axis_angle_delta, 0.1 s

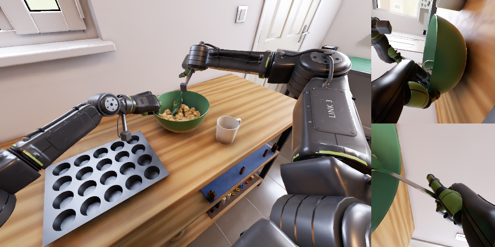R 624 -474 186, 24 -76 -60, 97 22 11, 0, tips 65 96 79, 23 46 59, 5 44 56, -12 41 48, -29 47 55. L 596 -227 83, 57 -35 -74, 26 94 -24, 0, tips 15 -41 124, 21 -53 126, 4 -55 126, -13 -58 121, -28 -50 110. Base. Head -34 39. Camera 93 -50 441, 64 -43 -63, -56 -83 0

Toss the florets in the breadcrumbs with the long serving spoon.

right position: -0.5 -3.5 -0.1; rotation: -0.56 -0.77 -0.32 0.6; thumb: 0.0 -0.1 0.0; index: 0.0 0.2 -0.2; middle: -0.1 0.2 -0.2; ring: 0.0 0.2 -0.2; little: 0.0 0.0 0.0
left position: 0.0 0.0 -0.1; rotation: 0.85 0.47 -0.22 0.1; gripper: 0.1; thumb: 0.4 -2.6 -1.2; index: -0.2 2.4 -1.3; middle: 0.0 0.4 -0.2; ring: 0.0 0.3 -0.1; little: 0.0 -0.1 0.0
base: 0.0 0.0 0.0
